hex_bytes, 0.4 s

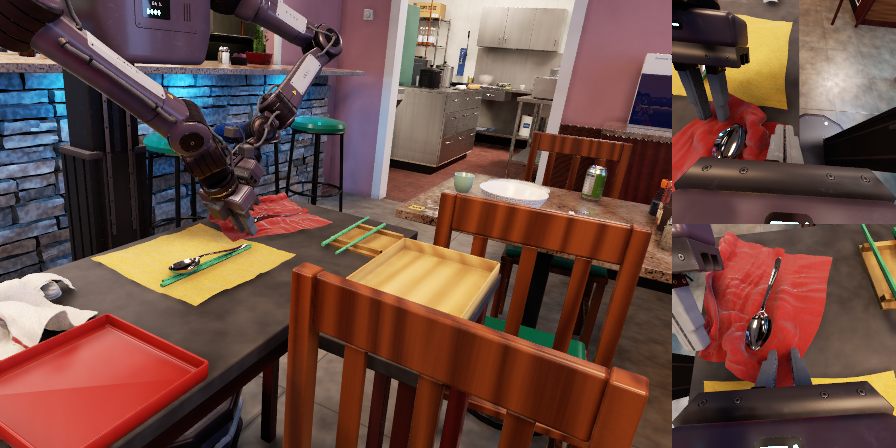R -162 362 974, 30 81 49, 86 -1 -51, 18. L -241 345 1059, -34 74 -57, -86 0 52, 2. Base. Camera 379, 3 33 94, 100 -8 0

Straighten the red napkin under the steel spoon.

8027FB8028037FE7FDEBD800800800800800800FFA800800800
